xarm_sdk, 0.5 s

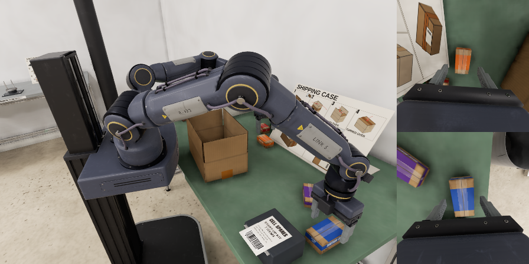R 561 -421 58, 0 0 -100, 27 -96 0, 82. L 604 110 85, -1 1 -100, -98 -19 1, 71. Base. Camera 184 -799 621, 9 87 -48, 98 -15 -9
right.set_servo_cartesian([561.0, -421.0, 57.6, 179.9, 0.1, 15.7])
right.set_gripper_position(632)
left.set_servo_cartesian([604.2, 110.0, 85.0, 179.7, 0.4, -79.0])
left.set_gripper_position(550)
base.move(0.0, 0.0, 0.0)

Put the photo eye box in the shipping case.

right.set_servo_cartesian([560.9, -420.8, 34.0, 179.8, -0.1, 15.7])
left.set_servo_cartesian([603.4, 109.8, 23.5, 179.8, 0.0, -79.0])
base.move(0.2, 0.0, 0.0)
